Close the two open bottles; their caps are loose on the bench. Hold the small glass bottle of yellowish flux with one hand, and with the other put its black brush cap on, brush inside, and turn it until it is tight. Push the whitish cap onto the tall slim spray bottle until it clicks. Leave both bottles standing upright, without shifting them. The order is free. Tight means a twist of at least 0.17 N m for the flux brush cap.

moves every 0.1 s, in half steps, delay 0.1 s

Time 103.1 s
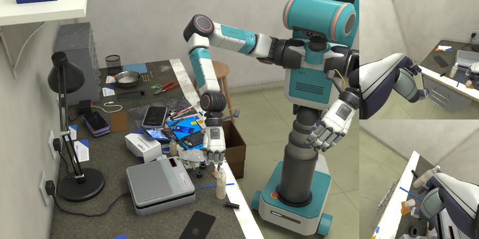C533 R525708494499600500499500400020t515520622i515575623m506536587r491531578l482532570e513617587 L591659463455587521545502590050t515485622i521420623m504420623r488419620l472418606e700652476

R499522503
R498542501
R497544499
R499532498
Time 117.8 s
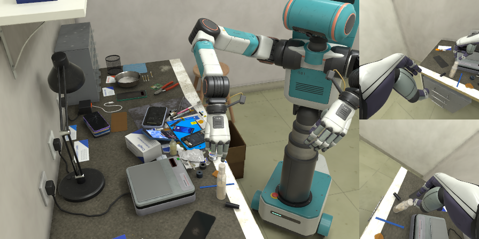C533 R526680470500600500499500400000t516542622i516565622m506536585r491532578l482532570e518617574 L591659463455587521545502590050t515485622i521420623m504420623r488419620l472418606e700652476

Rt498502499i499501500 L501498502
Ri500497500
Rt498500500 L500500500
Rt498499500i500499500 L497500499
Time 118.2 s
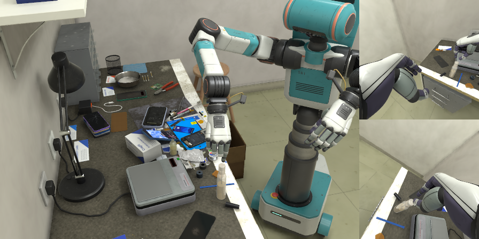C533 R526680470500600500499500400000t516542622i515565623m506537585r491531578l482532570e518617575 L591659463455587521544502590050t515485622i521420623m504420623r488419620l472418606e700652477

Rt499499500i501497500
R499500503i501496499
R501500502i501496499
hold
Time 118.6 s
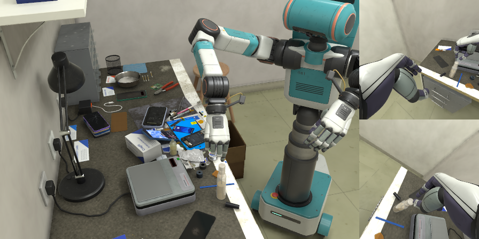C533 R525680470500600500499500400000t515540622i516561622m506536586r491531578l482532570e518617575 L591659463455587521545502589050t515485622i521420623m504420623r488419620l472418606e700652476

Rt499500500i499504501
Ri499505501
hold
Ri500498500
Ri500496499
